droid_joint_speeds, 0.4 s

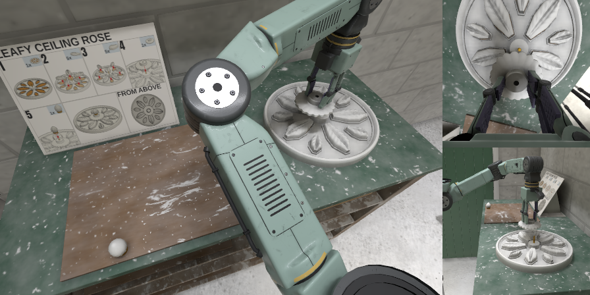R joints -21 114 82 90 66 98 -3, 683 -239 142, -1 1 -100, -93 -36 0, 43. Torso joints 617. Base. Camera 296 145 553, 57 -15 -80, -29 -96 -2

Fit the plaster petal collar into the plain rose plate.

[0.34, -0.06, 0.16, -0.27, 0.09, -0.05, -0.02, 0.72, 0.000, 0.000, 0.000, 0.000]
